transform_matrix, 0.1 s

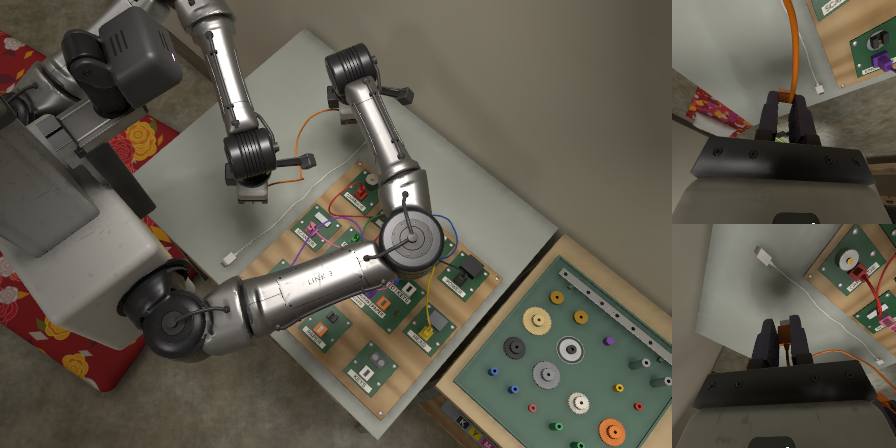R 546 -71 169, 13 3 -99, -62 -78 -10, 17. L 289 -71 172, -1 12 -99, -63 -77 -9, 17. Base. Camera 106 -503 1185, 24 25 -94, 75 -66 1
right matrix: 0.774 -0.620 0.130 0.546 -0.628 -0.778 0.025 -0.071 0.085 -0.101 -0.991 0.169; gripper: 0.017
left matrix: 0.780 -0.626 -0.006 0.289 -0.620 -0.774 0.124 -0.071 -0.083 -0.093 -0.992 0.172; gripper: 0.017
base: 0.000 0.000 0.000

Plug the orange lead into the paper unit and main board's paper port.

right matrix: 0.717 -0.696 0.041 0.538 -0.695 -0.710 0.115 -0.108 -0.051 -0.111 -0.993 0.178; gripper: 0.000
left matrix: 0.706 -0.699 0.111 0.309 -0.706 -0.707 0.034 -0.101 0.055 -0.103 -0.993 0.181; gripper: 0.000
